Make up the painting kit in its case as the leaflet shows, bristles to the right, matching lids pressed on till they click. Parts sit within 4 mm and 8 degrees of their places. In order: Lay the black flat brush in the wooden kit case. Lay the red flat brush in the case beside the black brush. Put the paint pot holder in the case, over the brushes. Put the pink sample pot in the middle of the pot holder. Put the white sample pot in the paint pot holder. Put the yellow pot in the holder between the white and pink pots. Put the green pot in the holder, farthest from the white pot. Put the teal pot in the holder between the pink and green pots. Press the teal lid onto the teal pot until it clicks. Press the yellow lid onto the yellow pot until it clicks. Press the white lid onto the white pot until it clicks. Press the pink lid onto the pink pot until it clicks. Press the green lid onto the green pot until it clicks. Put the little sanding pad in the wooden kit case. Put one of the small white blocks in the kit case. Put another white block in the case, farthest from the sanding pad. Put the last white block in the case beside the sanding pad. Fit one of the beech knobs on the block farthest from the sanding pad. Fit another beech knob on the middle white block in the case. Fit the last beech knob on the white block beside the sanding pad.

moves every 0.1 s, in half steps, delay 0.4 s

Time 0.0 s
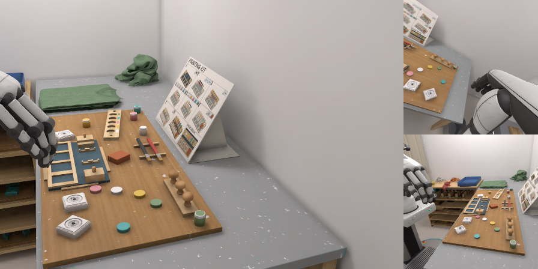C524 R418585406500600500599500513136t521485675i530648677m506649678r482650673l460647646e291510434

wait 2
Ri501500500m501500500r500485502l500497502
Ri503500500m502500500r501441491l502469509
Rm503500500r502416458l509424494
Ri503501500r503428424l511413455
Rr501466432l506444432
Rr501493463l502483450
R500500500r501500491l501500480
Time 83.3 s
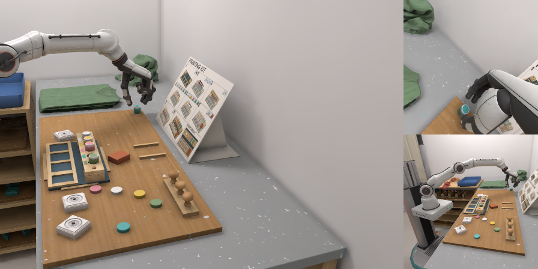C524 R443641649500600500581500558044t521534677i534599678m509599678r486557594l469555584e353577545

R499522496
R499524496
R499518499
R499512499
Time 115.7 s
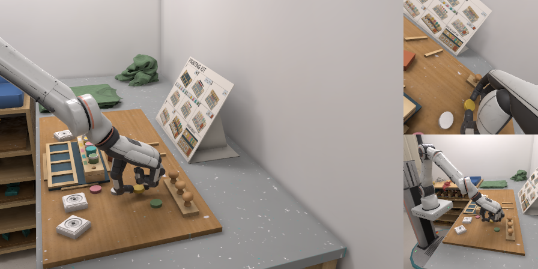C524 R467647485503600501590497543014t525541654i525590656m509562593r486558583l470558575e346538477

R431478578500504503500
R430490580
R430496582501502501500
R430498582500504500500
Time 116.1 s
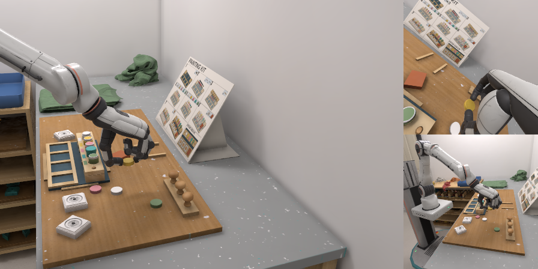C524 R456634497504600501591496540014t525541654i525590656m509563592r485560582l469558574e331531481

R428500581
R430500580501502501500
R431502578
R432506577500502503500
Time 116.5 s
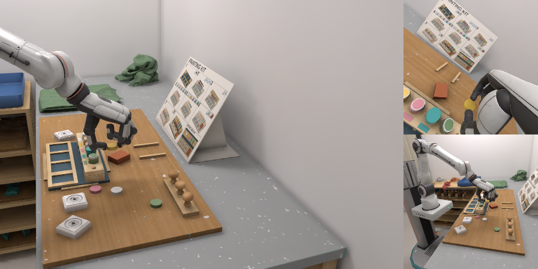C524 R441633515504600501593496537014t525541654i525590656m509563592r485560582l469558574e317528484

R435510574500504503500
R448518559
R466524539
R483518520
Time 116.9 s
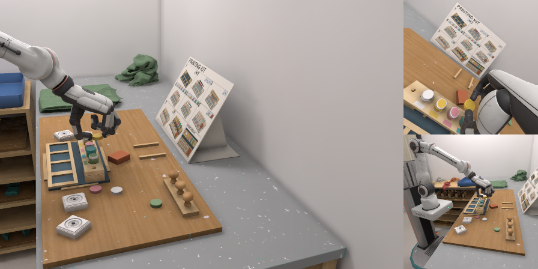C524 R424635535504600500593496535014t525541654i525590656m509563592r485560582l469558574e307527484

R494506506
hold
R500498497503500500500t500503499i500497499
Rm500500502r500500502l501499501
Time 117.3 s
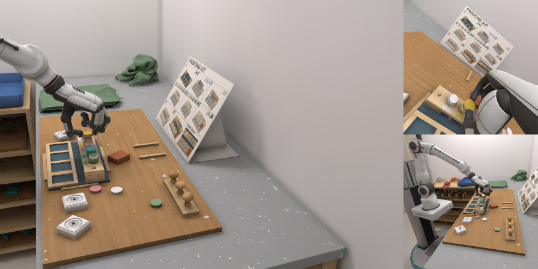C524 R418638542503600500594497535014t525541654i525590656m509563592r485560582l469558574e306527484

Rm500499503r500499503l501499502
R499500499m500499504l501499503
R499504499
R499508499
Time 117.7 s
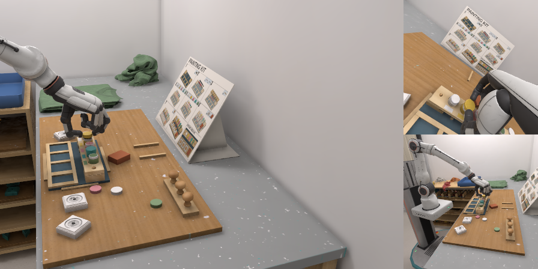C524 R418638542503600502594496535014t525541654i525590657m509563592r485560582l469558575e306527484

R499510499
R500510497
R500510497
R499508499
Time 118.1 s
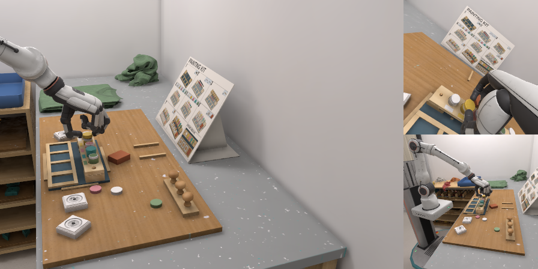C524 R418640543503600502594496535014t525541654i525590657m509562596r486559585l470557577e306527484

R499504499
hold
hold
R499504499t501505499i501495498r500500501
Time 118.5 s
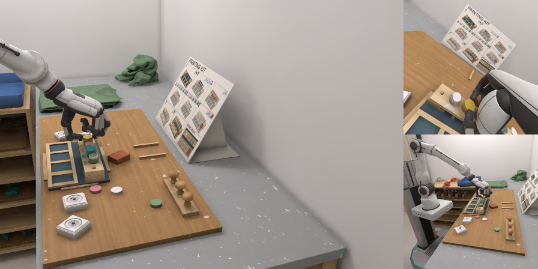C524 R418641542503600502594496535014t525541654i525590657m509562596r486559585l470557577e307527485

R499508499t501508498i501492497m500500499r500500499l500500499
R499512499t501511497i502489496m500501497r500501497l500501498
R499514499t501512497i502489496m500500496r500501496l500501497
R499516499m500500496r500501496l501501497
R497518497m500501497r500501497l500501497
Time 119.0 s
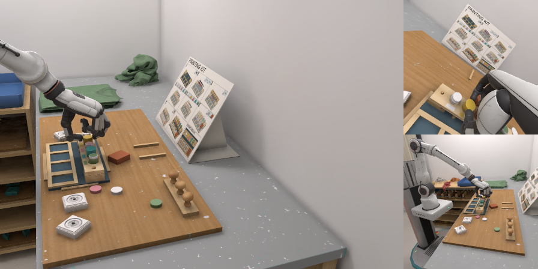C524 R418642542503600502594496535013t525541654i525589656m509562596r486559585l470557577e308527485

R497518497t502511497m500501497
hold
R499498499500500500500
hold
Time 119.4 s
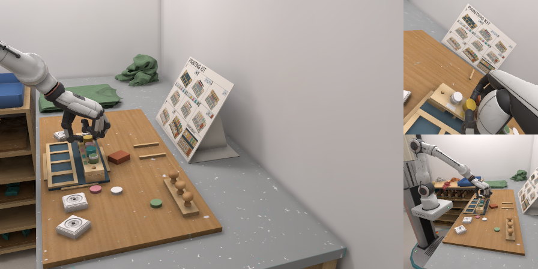C524 R418643542504600502594496535012t524542654i525589655m509563591r486560581l469559574e308527485

hold
hold
hold
hold
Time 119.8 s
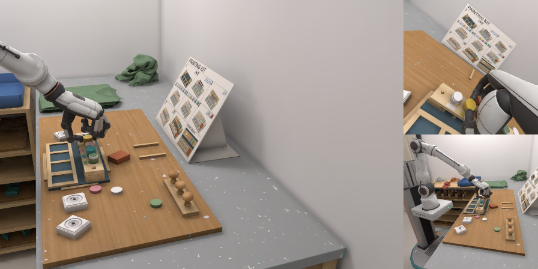C524 R418643542504600502594496535013t524542654i525589656m509563589r486560580l469559573e308527485

R499502499499500501500t501508498i501492497r500501499
Rt500502499i500498499r500500499
Rt500499500i500501500r500499500
Rt500499500i500501500r500500501
Rt500498500i500502500
R499500499t500498500i500502500
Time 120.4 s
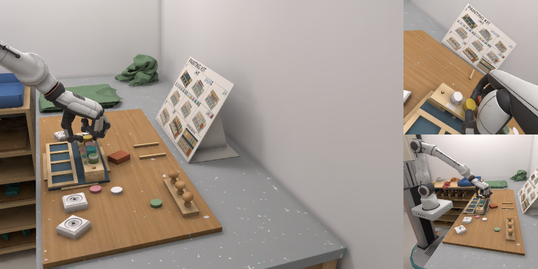C524 R418643542503600502594496535014t524541654i525590656m509563589r486561579l469559572e308527485

Rt499494502i499506500m500499503r500499502l500499502
Rt500495500i499506500m500499508r499500505l501498505
Rt500498500m500498510r500499506l501499504
Rm500499510r500499504l501498507
Rm500500508r500496506l500500505
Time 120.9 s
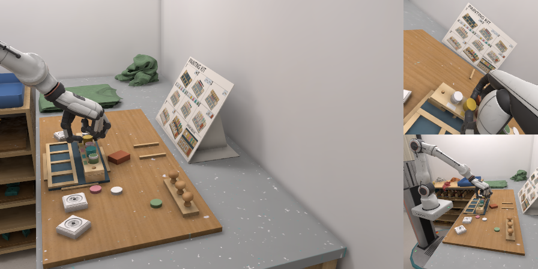C524 R418643543503600502594497535017t524539654i525592656m509563589r486560580l469559572e308527485

R500494497r500497505
R499474496m500501503r500498505l501500502
R504454490500498500500t500499500i500501500r500500503l501500502
R519448468500494500500
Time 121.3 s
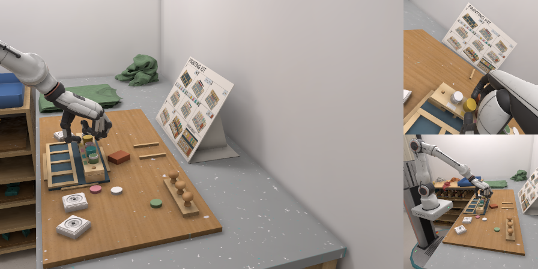C524 R418643543503600502594497535022t524536654i524598656m509561601r486559587l469556579e308527485

R533456445500492500500r500501502l500499502
R541470433501490501500
R545486426500488500500l501499501
R548498420500486500500
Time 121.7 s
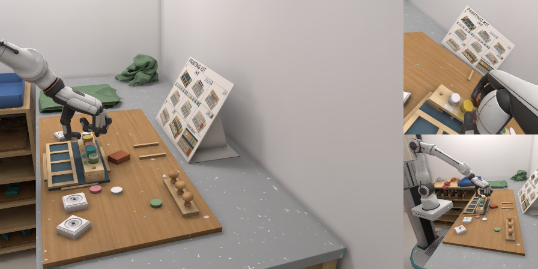C524 R419637541503600502593496536023t524535654i524598656m509562605r486556592l469557583e305527483

R552500413500486500500
R555500407499484499500
R556504403499484499500
R555510405499484499500
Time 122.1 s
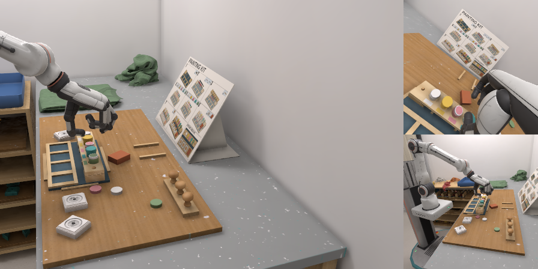C524 R428631526503600502590497543024t524535654i524599656m509562605r486557594l470556584e308527483

R554522409497484500500
R551540414497484500500
R541562433500486500500
R529574449499488499500
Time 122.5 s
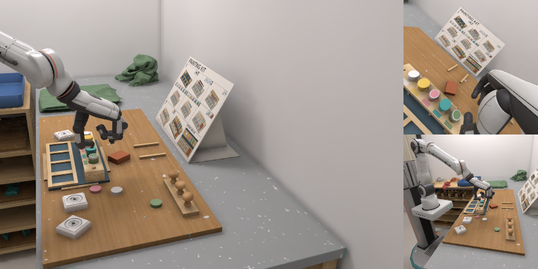C524 R440632506502600502584497553024t524535654i524599656m509562605r486557594l470556584e321528482

R515570472499494499500
R506554489
R499526499
hold
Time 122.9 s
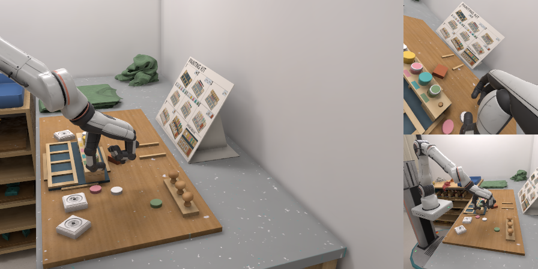C524 R451645488501600502577498564024t524535654i524599656m509562605r486557594l470556584e338534477

hold
hold
hold
hold
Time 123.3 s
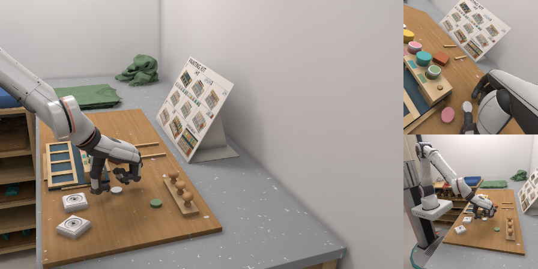C524 R452652487502600502576498565024t524535654i524599656m509562605r486557594l470556584e342536476

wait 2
R497506500
R497514500
R497520500
R500516500
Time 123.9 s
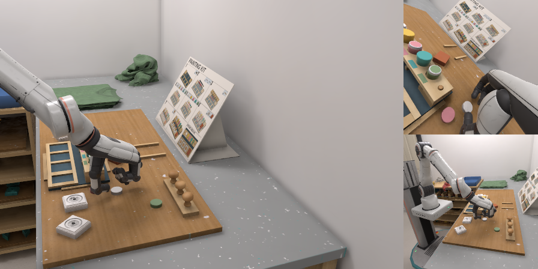C524 R452652487502600502576497564024t524535654i524599656m509562605r486557594l470556584e341536476

R499510499
R497502500
R497500500
Rt500503501i500498501
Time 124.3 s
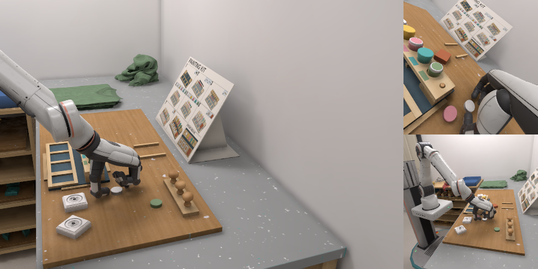C524 R451656487502600502576498564024t524535654i524599656m509562605r486557594l470556584e343537475

Rt500505501i500496501
hold
Ri501495500
Rt501502500i501495500
Ri501495500
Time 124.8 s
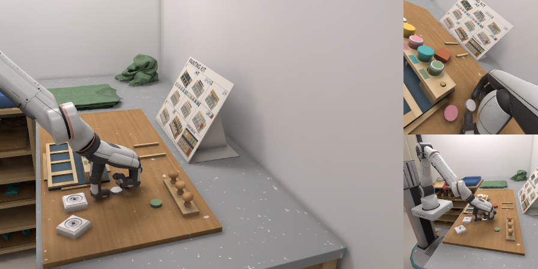C524 R451656487502600502576497564023t524536655i524598656m509562605r486557594l470556584e343537475

Rt500502500i500495500
Rt500498500i500499500
Rt500501499i500498499m500500498r500500498l500500498
Rt500502498m500500495r500500496l500500496
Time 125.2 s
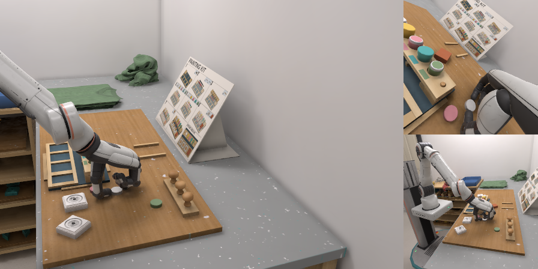C524 R451656487502600502576497564016t524540655i525592656m509562605r486557594l470556584e343537475

Rt500504499i500496499r500500496l501500496
Rm500500495r500500496l501501496
Rm500500496r500500496l501501496
Rt501504499m500500496r500500496
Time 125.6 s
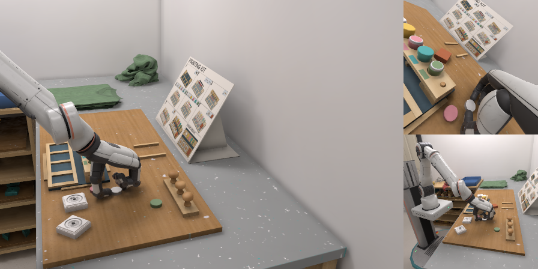C524 R451656487502600502576498564015t524540654i525591656m509562604r486557593l470556583e343537475

Rm500500496r500501496l500501497
R497496500i501496499m500500496r500501496l500501497
R497476500
R496450504m500501497r499501498l500501498
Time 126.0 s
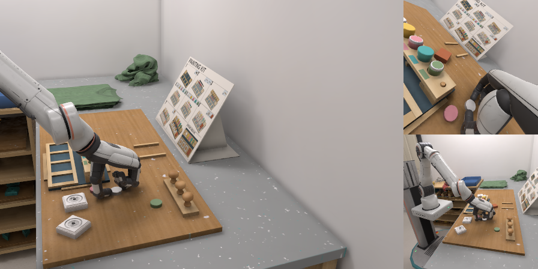C524 R451656487502600502576497564014t524540654i525590656m509562597r486557587l470557578e343537475

R491424514500504500500r499502498
R483412528500508500500
R470418549500510500500
R459432570500512500500
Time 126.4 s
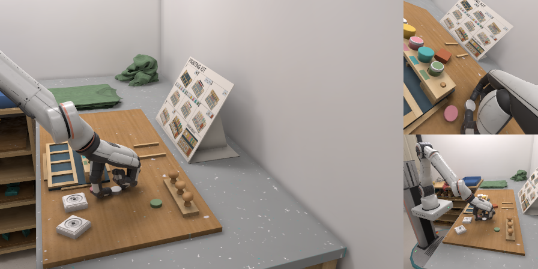C524 R451651488502600502576497564014t524541654i525590656m509563593r486558583l470558575e341535476

R451456584500514500500
R448474587500514500500
R445488593499514501500
R445494593501514501500
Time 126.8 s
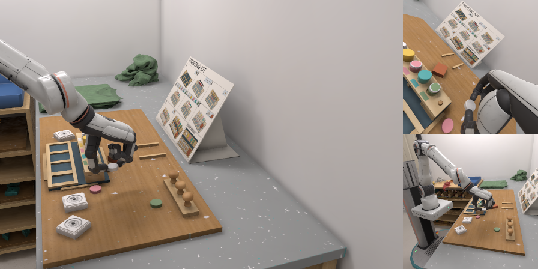C524 R447636495503600502580497559014t524541654i525590656m509563591r486559582l469559574e326530480

R446498591501512501500
R446498588501512501500
R449500586501512501500
R452502580503512500500
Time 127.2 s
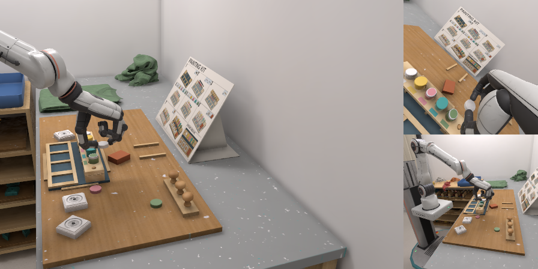C524 R436631515503600501587497550014t524541654i525590656m509563591r486559582l469559574e312527483

R454506579503512500500
R452512580501510501500
R457522573501508501500
R468532553
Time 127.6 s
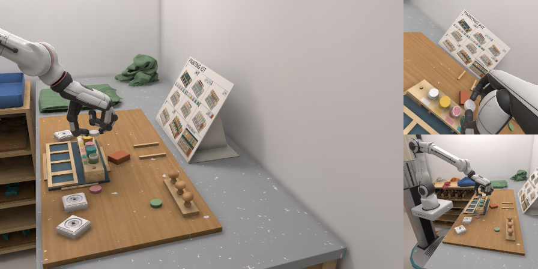C524 R425631534503600501591497542014t524541654i525590656m509563591r486559582l469559574e306527483

R481528529
R491514511
hold
hold
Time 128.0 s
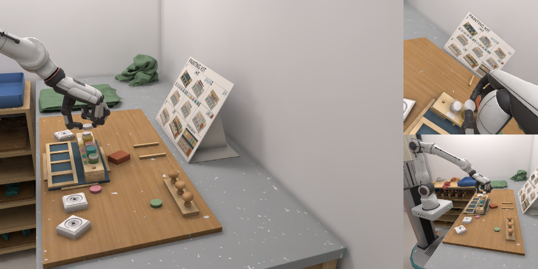C524 R416635551503600501593497536014t524541654i525590656m509563591r486559582l469559574e306527484

hold
hold
R500500497
R501500496
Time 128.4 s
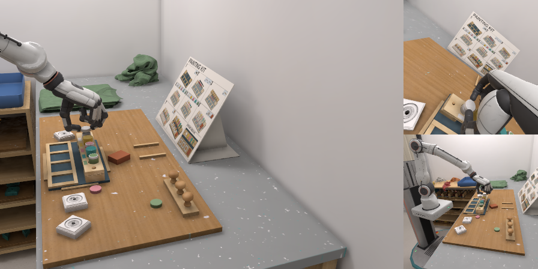C524 R414638553503600502593497536014t524541654i525590656m509563591r486559582l469559574e307527485

R501500496500502500500
hold
hold
hold
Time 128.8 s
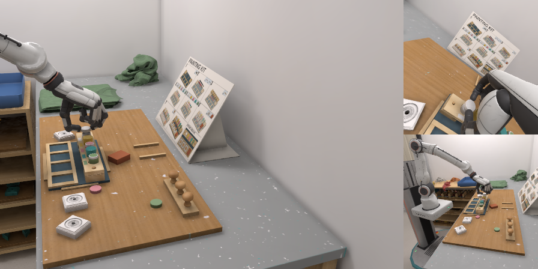C524 R414638553503600502593497535014t524541654i525590656m509563591r486559582l469559574e307527485

R499502499
R497508497
R497512497
R500510497499500499500
R501508499
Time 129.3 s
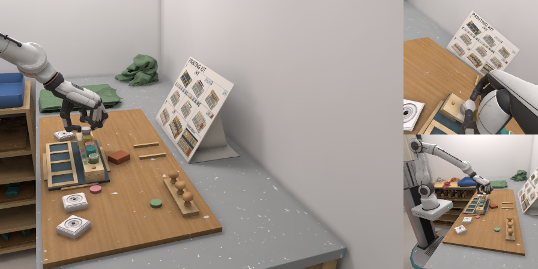C524 R414638553503600502594497535014t524541654i525590656m509563591r486559582l469559574e308527485

R499510499
R499506499
hold
hold
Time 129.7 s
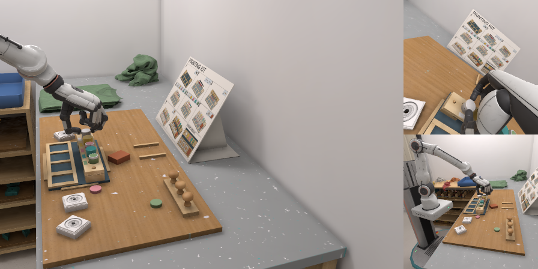C524 R414641553503600501594497535014t524541654i525590656m509563591r486559582l469559574e309527486

Rt500505499i500495498r500501500
R499506499t501508498i501491496m500500501
R499510499t501511497i502489495m500500499r500501499
R500512497r500501498l500500499
R500514497m500501498
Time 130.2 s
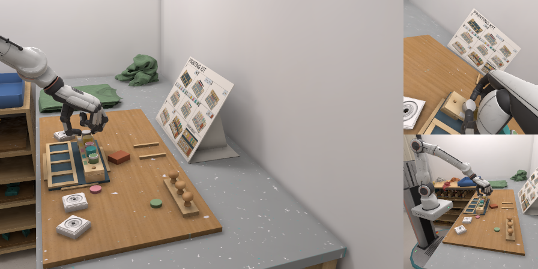C524 R414642553503600501594497535014t524541654i525589656m509563591r486560582l469559574e309527486

R499516499i501490497l500501499
R497518497m500500499
hold
R499512496
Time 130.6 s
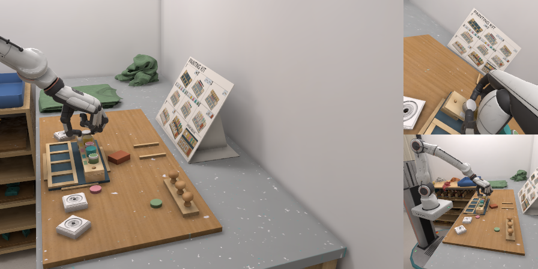C524 R414643553503600502594496535013t524541654i525588654m509564590r486560580l469559573e310527487

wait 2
R497506497t501507498i501493498
R497502497t500502500i500498500
Rt500499500i500501500
Rt500499500
Rt500498500i500501500
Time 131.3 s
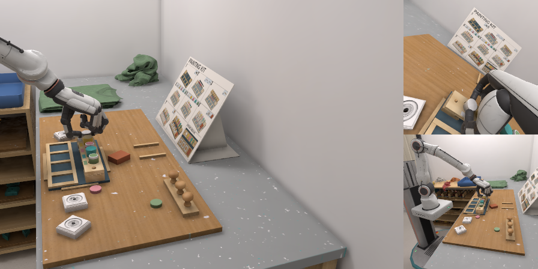C524 R414644553504600502594496535013t524541653i525588655m509564590r486561580l469560573e310527487

Rt500497500i500502500
Rt499495501i499506500m500499503r500499502l500499502
Ri499507501m500499508l501497504
Rt500499501m500498510r500497508l501497508
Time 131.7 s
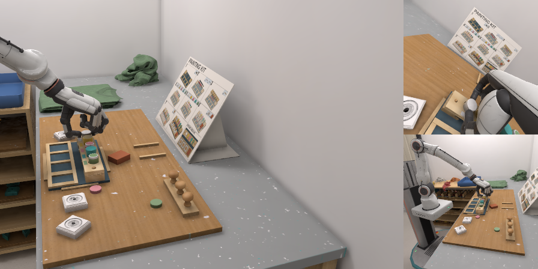C524 R414644553503600501594497535016t524540654i525590655m509564590r486561580l469560573e310527487

Rm500499510r500498506l501499505
Rt500501500m500500508l501499504
R500494497r500500503l500500502
R500474497r500500503l500500502
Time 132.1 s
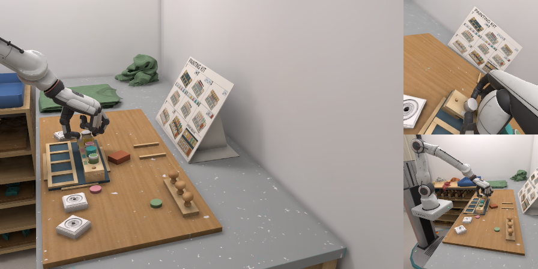C524 R414644553503600501594497535023t523535655i524597656m509562595r486559582l469557575e310527487

R502450493t500498500i500501500r500500503l500500502
R507426476m499500501r500500503l501500502
R515418455r500500503l501500502
R524440430l501500502
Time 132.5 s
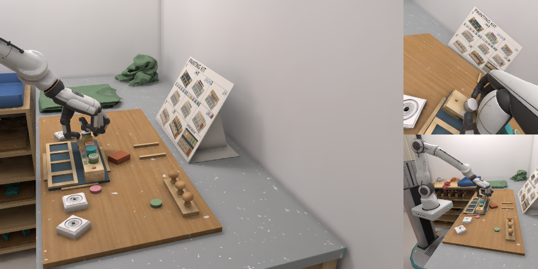C524 R414643553503600501594497535022t524536655i524598656m509562604r486558589l469556581e309527486

R531472408r500500502l500499501
R537492394l500499501
R537498392
R535500393
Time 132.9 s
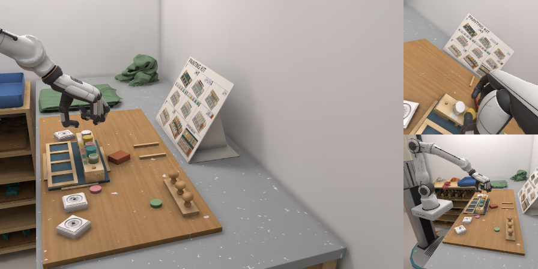C524 R417628546504600502594496535025t524534655i524599656m508562605r486558593l470556583e301527481

R534502394
R535508393
R534516397
R535532401
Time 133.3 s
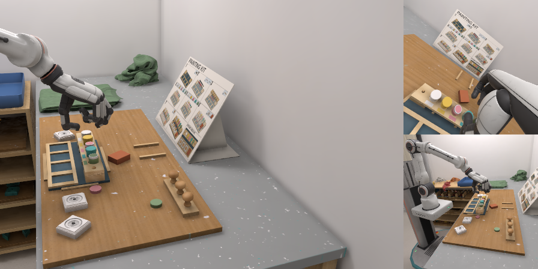C524 R424626524503600502594496535025t524534655i524599656m508562605r486557594l470555585e300527481

R529552413
R522576431
R515588452
R506582475
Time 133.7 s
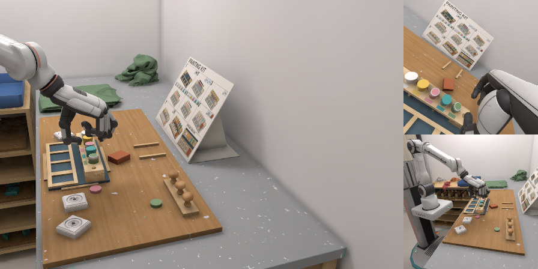C524 R432629502503600502594496535025t524534655i524599656m508562605r486557594l470555585e307527482

R502564490
R499534499
R497510500
hold
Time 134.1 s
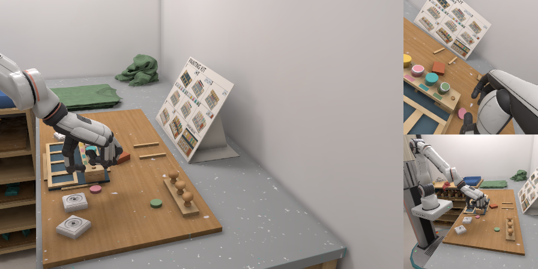C524 R437645488502600502594497535025t524534655i524599656m508562605r486557594l470555585e320528480

hold
hold
hold
R499498501
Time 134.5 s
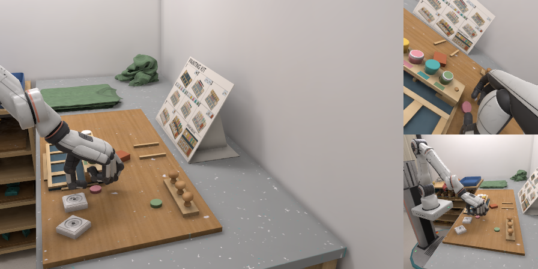C524 R437652487503600501594497534025t524534655i524599656m508562605r486557594l470555585e322529480

R497498503
hold
hold
hold
R500508500
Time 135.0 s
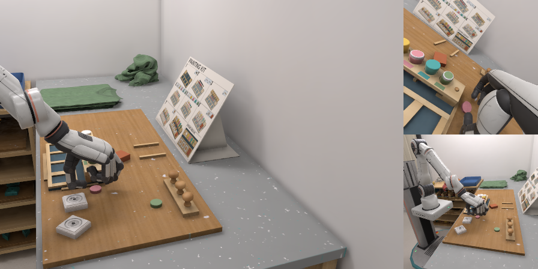C524 R436651488503600501594497534025t524534655i524599656m508562605r486557594l470555585e322529480

R499516501
R497522500
R499522499
R499514499
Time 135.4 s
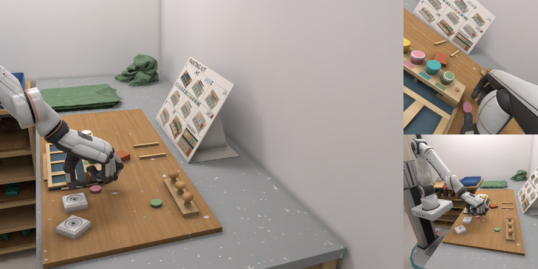C524 R436652488503600501594497534025t524534655i524599656m508562605r486557594l470555585e322529480

hold
hold
Rt500504500i500498500
Rt500506500i500496500
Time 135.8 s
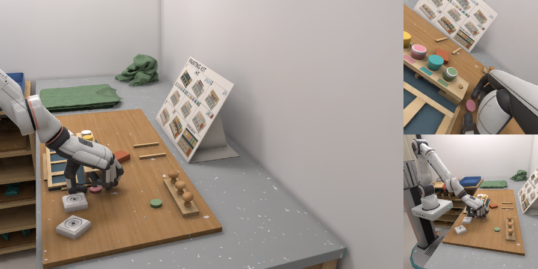C524 R436656488503600501594497534025t524534654i524599656m508562605r486557594l470555585e325529480

hold
Ri500496501
Ri501496501
Ri501496501
Rt501502500i501495500
Rt501503500i500495500
